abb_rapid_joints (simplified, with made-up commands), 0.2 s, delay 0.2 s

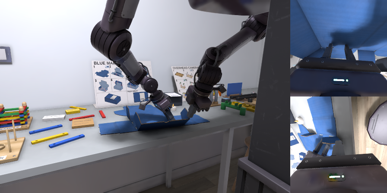R joints 54 24 -118 106 -34 -70 59, 315 -44 70, 49 0 -87, -87 0 -49, 0. L joints 26 17 -52 61 -52 -18 3, 428 -10 18, 0 -56 -83, 100 -1 0, 40. Torso joints 930. Base. Camera -315 375 302, 93 -31 -21, -32 -95 1
T_ROB_R: MoveAbsJ [54.2,24.0,-118.3,105.5,-34.0,-69.8,58.6], v10, fine, tool0;
T_ROB_R: g_MoveTo 0.0;
T_ROB_L: MoveAbsJ [26.2,17.2,-52.1,61.3,-52.3,-17.8,3.2], v10, fine, tool0;
T_ROB_L: g_MoveTo 39.9;
Set_torso [930.1];
Set_base [0.0,0.0,0.0];

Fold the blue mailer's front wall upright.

T_ROB_R: MoveAbsJ [55.5,25.3,-114.4,104.0,-36.3,-66.6,56.8], v100, fine, tool0;
T_ROB_L: MoveAbsJ [26.6,15.8,-53.1,57.8,-50.9,-17.5,1.6], v80, fine, tool0;
T_ROB_L: g_MoveTo 40.0;
Set_torso [928.6];
Set_base [0.1,0.0,0.0];
